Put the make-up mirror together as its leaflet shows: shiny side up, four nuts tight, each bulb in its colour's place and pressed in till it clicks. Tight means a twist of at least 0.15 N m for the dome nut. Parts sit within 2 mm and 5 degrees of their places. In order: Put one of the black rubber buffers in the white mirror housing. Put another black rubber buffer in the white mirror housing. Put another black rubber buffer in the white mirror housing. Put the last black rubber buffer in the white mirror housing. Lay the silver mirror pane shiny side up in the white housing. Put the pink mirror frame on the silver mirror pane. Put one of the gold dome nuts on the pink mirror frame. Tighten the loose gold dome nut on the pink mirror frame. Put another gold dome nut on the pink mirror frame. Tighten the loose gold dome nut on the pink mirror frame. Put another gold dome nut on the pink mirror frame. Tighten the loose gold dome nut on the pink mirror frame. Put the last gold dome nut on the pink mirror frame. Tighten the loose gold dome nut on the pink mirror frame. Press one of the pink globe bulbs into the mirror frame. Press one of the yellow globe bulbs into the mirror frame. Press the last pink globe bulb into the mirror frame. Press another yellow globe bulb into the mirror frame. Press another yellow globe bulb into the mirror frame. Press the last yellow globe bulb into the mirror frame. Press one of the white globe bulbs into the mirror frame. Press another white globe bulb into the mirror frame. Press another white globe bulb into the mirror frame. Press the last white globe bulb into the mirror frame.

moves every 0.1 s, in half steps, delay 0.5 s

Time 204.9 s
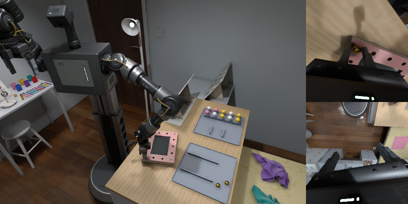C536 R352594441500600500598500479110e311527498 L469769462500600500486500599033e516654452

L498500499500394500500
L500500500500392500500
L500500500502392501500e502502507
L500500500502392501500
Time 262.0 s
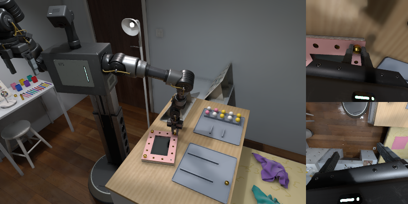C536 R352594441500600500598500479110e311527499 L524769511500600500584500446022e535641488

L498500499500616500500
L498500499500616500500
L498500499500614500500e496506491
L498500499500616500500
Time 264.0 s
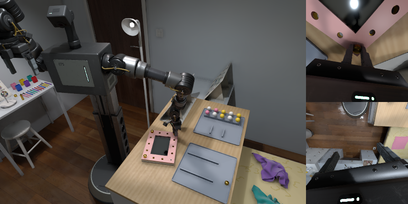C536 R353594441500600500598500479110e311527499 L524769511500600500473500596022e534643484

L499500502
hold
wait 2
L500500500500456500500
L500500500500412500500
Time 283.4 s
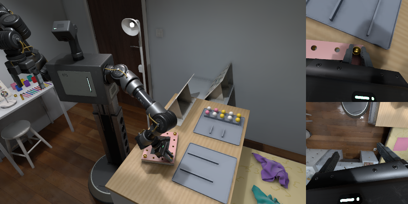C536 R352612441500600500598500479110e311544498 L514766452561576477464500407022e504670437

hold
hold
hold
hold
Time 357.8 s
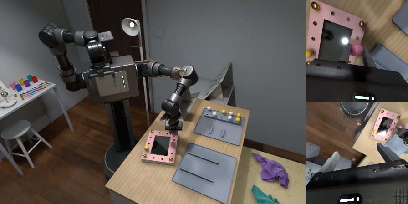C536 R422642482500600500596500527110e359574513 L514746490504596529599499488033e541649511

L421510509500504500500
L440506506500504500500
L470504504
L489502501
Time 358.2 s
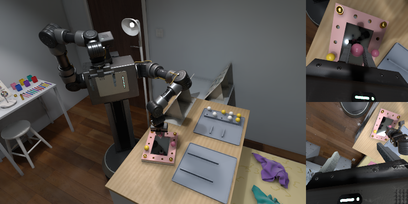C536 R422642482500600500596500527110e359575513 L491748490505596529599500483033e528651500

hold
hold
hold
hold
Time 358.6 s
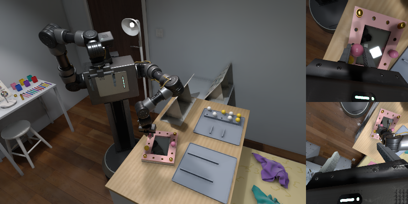C536 R422642482500600500596500527110e359575513 L477750491506595529598499480033e520654495

L500522500
L499544502
L499552502e490534493
L500544500
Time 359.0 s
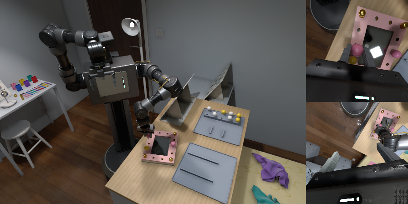C536 R422642482500600500596500527110e359575513 L475750491506596529598500480033e519654495

L498530499
L498516499
L500512500
L500516500
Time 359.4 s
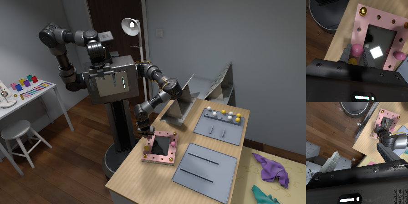C536 R422642482500600500596500527110e359575513 L475756492506595529598500480033e518658494

L500518500
L500518500
L500518500
L500516500
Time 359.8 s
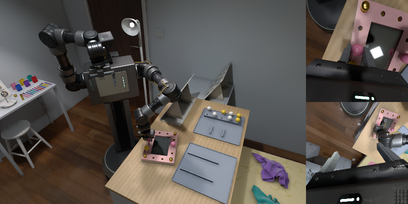C536 R422642482500600500596500527110e359575513 L475762491506596529598500480033e517662493

L500510500
hold
hold
hold
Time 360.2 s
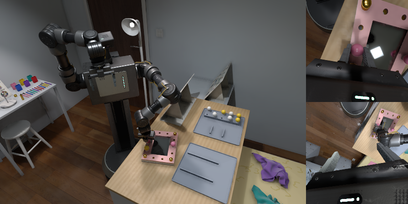C536 R422642482500600500596500527110e359575513 L475766491506595529598500480033e516666493

L500502500
L500498500
L500496500
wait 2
L500500500
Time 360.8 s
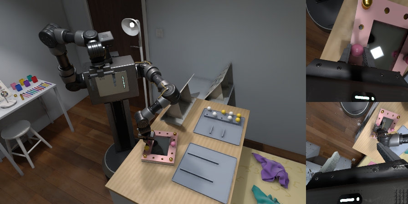C536 R422642482500600500596500527110e359575513 L475766491506595529598500480033e516666493

L500502500500500500514
L500504500500500500512
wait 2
L500496500
L499476502
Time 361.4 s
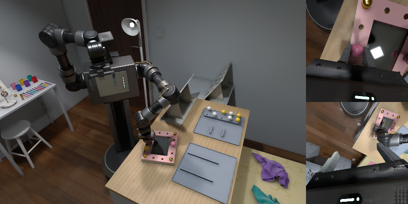C536 R422642482500600500596500527110e359575513 L475766491506596529598500480033e516666493

L502452501
L515432500e518446511
L534426499e532434519
L564446493500502500500
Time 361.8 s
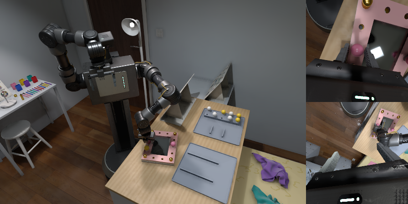C536 R422642482500600500596500527110e359575513 L475767491506595529598500480045e516666493

L591474488500504500500
L605494488502504501500
L609500491
L608500493500504500500
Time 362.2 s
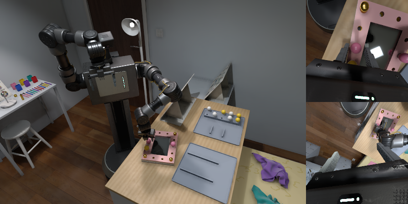C536 R422642482500600500596500527110e358574513 L477756491506596529598500480045e521656495

L609500496e548486543
L610500500498504499500
L610500502501504498500
L610498507501504498500
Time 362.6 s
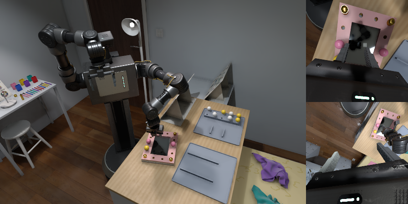C536 R422642482500600500596500527110e358574513 L496751489506595529597501478045e533652503

L610500508500504500500
L607502512498504499500e529492535
L608500516499504498500e527494535
L605498519501504498500e527500535
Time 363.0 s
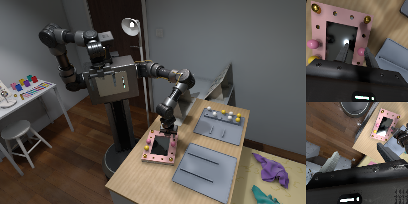C536 R422642482500600500596500527110e358575513 L516751488506596528597501475045e540651510

L606500524501504498500e526502534
L604500528501506498500e524500534
L603500532e526508539
L600500537498504499500e528518539
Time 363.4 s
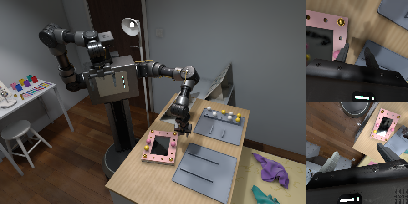C536 R422642482500600500596500527110e358574513 L542751490507596528596501472045e549649520

L600500543500504500500
L598500549501506498500
L595500554501506498500e525516544
L589500559e526516549
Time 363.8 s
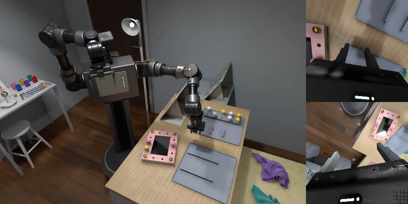C536 R422642482500600500596500527110e358574513 L561751495509595528595500469045e553650526

L588500565500504500500e523520544
L584500570500506500500e523516550
L579500574501506498500e523518552
L573500579501506498500e522516554
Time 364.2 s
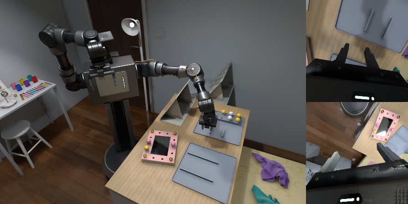C536 R422642482500600500596500527110e358574513 L582751504509596528594501466045e558653533

L570500584e519518551
L564500589501504498500e519514557
L560500590501504498500e517512557
L555498593500506500500e517512559
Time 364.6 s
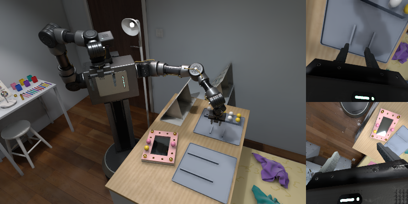C536 R422642482500600500596500527110e358575513 L603751519510596527593501462045e564658546

L549500597
L542500595500504500500
L536500591501504498500
L527498574501504498500
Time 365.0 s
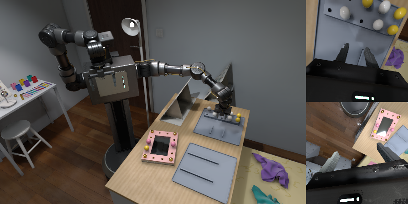C536 R422642482500600500596500527110e359575513 L617751537512596527591500459045e568661557

L518498553
L509500527
L502500509
hold
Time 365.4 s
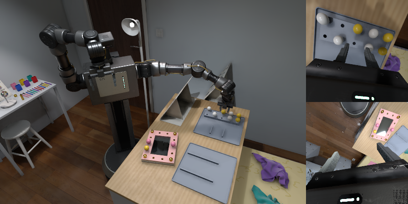C536 R422642482500600500596500527110e359575514 L627751557512596527590501456045e570663569

hold
L500520500
L500542500
L500558500e496540484
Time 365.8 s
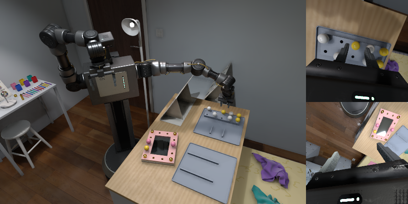C536 R422642482500600500596500527110e359575514 L630751566513596526589500455045e570664573

L501562498e494548484
L499556502e494542486
L500544500
L498522499
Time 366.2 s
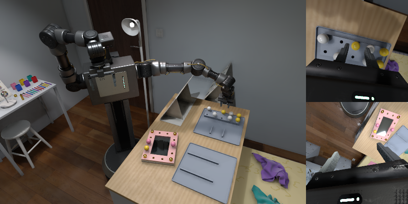C536 R422642482500600500596500527110e359575514 L630754566513595527589500455045e570666572

hold
hold
L501500498500500500478
L500500500
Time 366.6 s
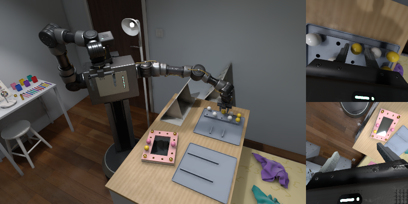C536 R422642482500600500596500527110e358575513 L630766566513595527589500455045e569675568

hold
hold
hold
hold
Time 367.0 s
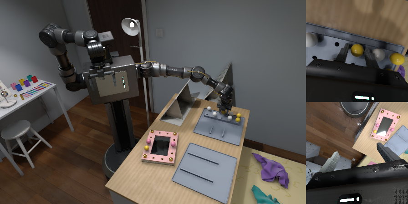C536 R422642482500600500596500527110e358575513 L630768566513595527589500455045e569675568

L500476500
L499450498
L490426491
L481418478
L473432451
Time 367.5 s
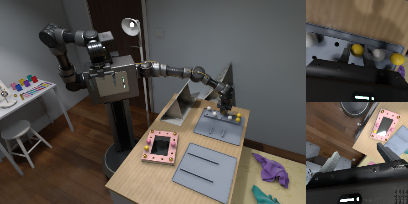C536 R422642482500600500596500527110e359575513 L630768566513595527589500455033e569675568

L464456421
L454476406
L446486406
L438492412
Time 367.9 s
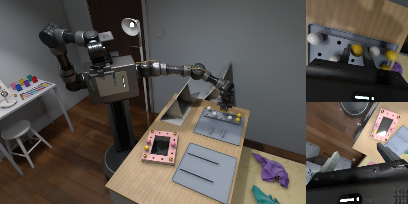C536 R422642482500600500596500527110e359575513 L629757565513596526589500455033e570667573

L430494416
L424494422
L421494426
L416496428
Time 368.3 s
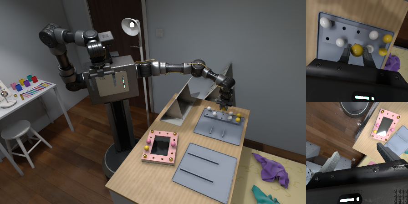C536 R422642482500600500596500527110e359575513 L622749551513595527589500455033e570664569

L412498435
L410500443
L405500446e487476459
L402498451e482464453
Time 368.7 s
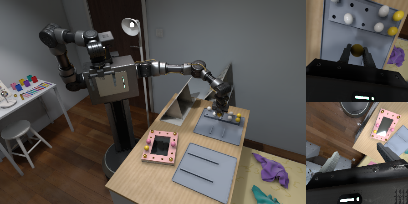C536 R422642482500600500596500527110e359574513 L606747531514595527589500455033e569660560

L398498456e480464453
L396498462e481476457
L397498467e480482455
L396500472e476480452
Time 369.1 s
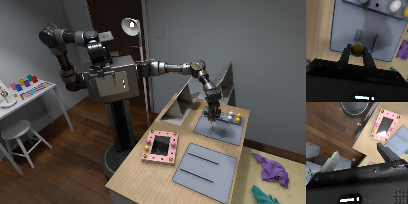C536 R422642482500600500596500527110e359574513 L588747518514595527589500455033e566656552

L394500476e474484451
L391500481e473490451
L390500483e473496451
L389500487e464486444
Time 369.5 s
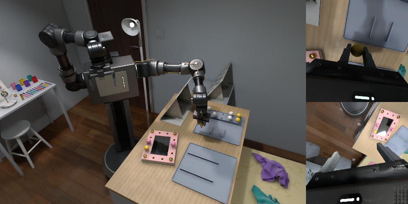C536 R422642482500600500596500527110e359574513 L567747510514595527589500455033e562650542

L391500490e457484440
L391502494e458494442
L388502497e454502441
L389504502e451504440
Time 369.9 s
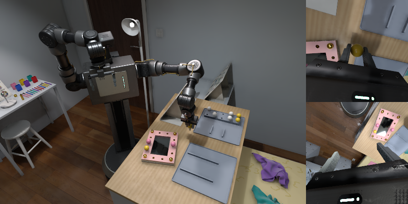C536 R422642482500600500596500527110e359574513 L545747505514595527589500455033e556648531

L391504502e443506438
L391506504
L391506509
L397508510
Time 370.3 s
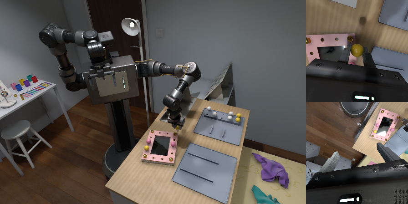C536 R422642482500600500596500527110e359574513 L522747503514595527589500455033e547646518

L404508510
L421508509
L444506507e454504472
L472502504e475498487
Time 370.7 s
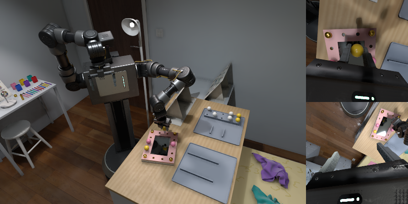C536 R422642482500600500596500527110e358574513 L499748504514595527589500455033e534648505

hold
L500500500
hold
L500504500
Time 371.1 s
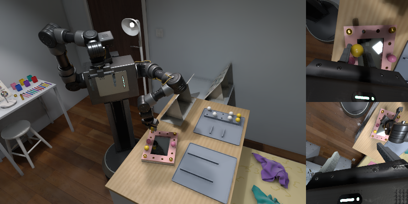C536 R422642482500600500596500527110e358574513 L481750506513595527589500455033e521651496

L499522502
L499542502
L500552500
L500548500
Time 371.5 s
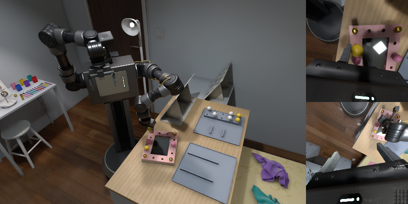C536 R422642482500600500596500527110e358574513 L479750507513595527590500455033e520651496

L500532500
L500516500
L500512500
L499516502
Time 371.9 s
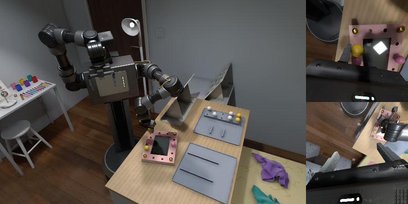C536 R422642482500600500596500527110e358574513 L479754507513595527589500455033e520655495

L500518500
L501518498
L500518500
L499516502
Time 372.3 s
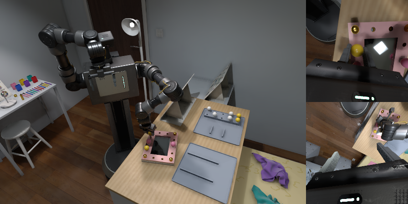C536 R422642482500600500596500527110e358574513 L479762507513595527589500455033e519661494

L500510500
hold
hold
hold
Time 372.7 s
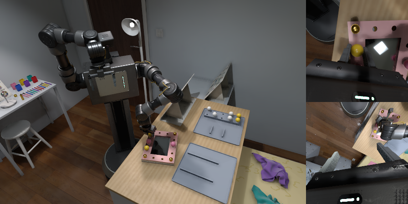C536 R422642482500600500596500527110e358574513 L479766507513595527589500455033e519665494

L500502500
L500498500
L500496500
hold
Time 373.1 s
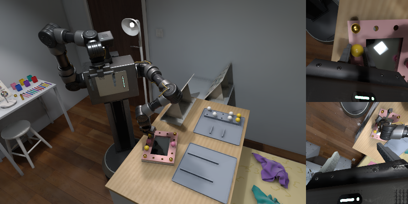C536 R422642482500600500596500527110e358574513 L478767507513595527589500455033e519666494

hold
L500500500
L500504500500500500514
L500504500498500499512
hold
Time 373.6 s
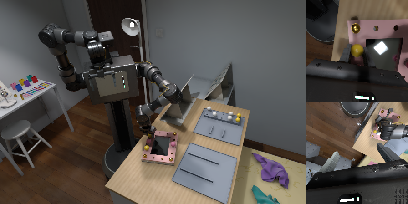C536 R422642482500600500596500527110e358574513 L478767507513595527589500455033e519666494

hold
L500496500
L500476500
L502450501500502500500e508454502
L518430503500504500500e515434513
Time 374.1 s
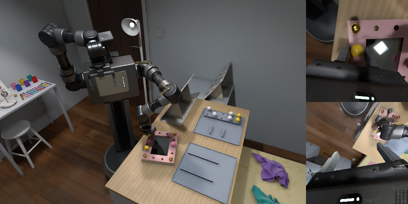C536 R422642482500600500596500527110e358574513 L478767507513596526589500455045e519666494

L538424507500506500500
L570448516501512498500
L598476520501518498500
L612498522501520498500
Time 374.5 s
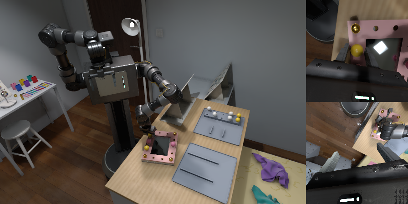C536 R422642482500600500596500527110e358574513 L479765507513596526589500455045e519665494

L614500522501520498500e579490566
L612500524501520496500e571488566
L610500521499520496500e569490572
L610500521499520496500e565496577
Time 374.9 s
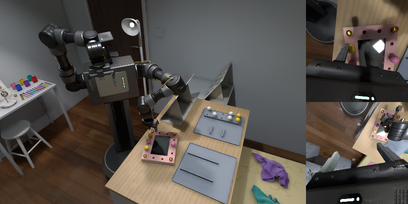C536 R422642482500600500596500527110e359575514 L489751509516596525586499449045e530651502

L612500522499520496500e562498582
L612500522501518496500e557498585
L610500521501518496500e551500585
L610500521501520496500e544504585
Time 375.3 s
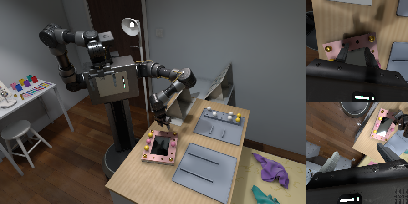C536 R422642482500600500596500527110e359575513 L510751513519595523579499439045e542649513

L610498521499520496500e539506588
L612498522499520496500e535508589
L610498521502520494500
L613500520502520494500
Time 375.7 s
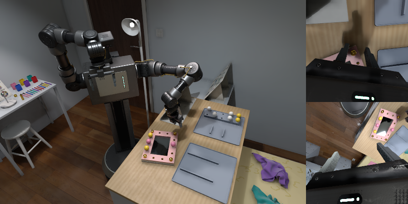C536 R422642482500600500596500527110e358574513 L533751517524595519569497428045e556649530

L613500520502520494500
L613498520502520494500e517530573
L611498519502520494500e513530572
L612500522502520494500e509532563
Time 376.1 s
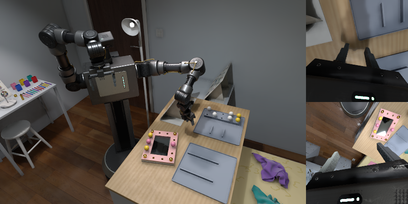C536 R422642482500600500596500527110e358574513 L557751521529594516559496419045e565650549

L611498519502518494500e506532552
L613498520502518492500e504530543
L613498520502520492500
L613498518502520492500
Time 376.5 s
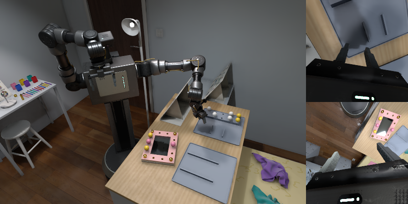C536 R422642482500600500596500527110e358574513 L583751526534593513544496411045e570656569

L614498516502520494500
L612498517502520492500
Re500502500 L612496517502520492500e499518487
L610498517504518493500e497518474
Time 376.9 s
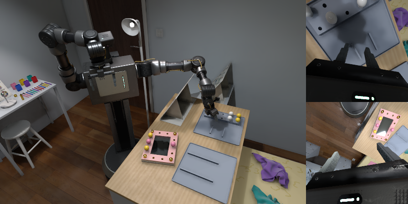C536 R422642482500600500596500527110e358574513 L603751531538592510534497406045e570661577

L602498515502516492500e499520460
L583498509502514494500
L559498504501510496500
L532498499501506496500
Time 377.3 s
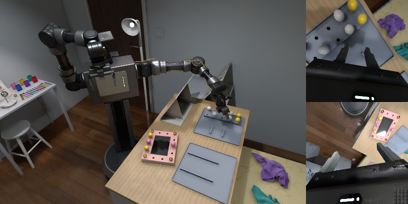C536 R422642482500600500596500527110e358574513 L630751536543590506518498402045e570664578

hold
hold
hold
L498520499
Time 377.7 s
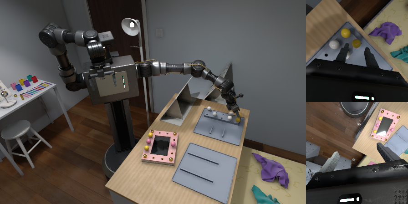C536 R422642482500600500596500527110e358574513 L649751540547588504507500400045e570667569

L499542498
L499558498
L499562498
L498556499
